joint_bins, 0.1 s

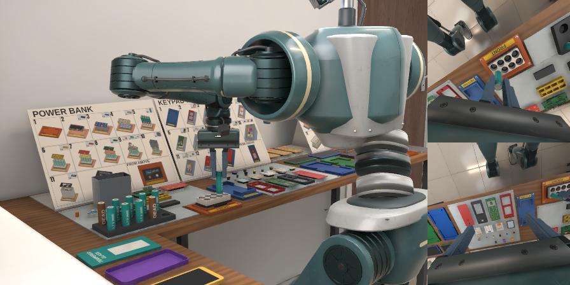R joints 90 44 -76 125 -82 101 -98, 347 -140 217, 0 0 -100, 0 100 0, 110. L joints 91 34 -104 119 84 -78 41, 361 94 85, 0 0 -100, 71 71 0, 17. Torso joints 347. Base. Camera -625 949 402, 75 -64 -17, -65 -76 -2

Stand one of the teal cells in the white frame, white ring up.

128 128 128 128 128 128 128 255 127 128 127 128 127 129 128 0 128 128 128 128
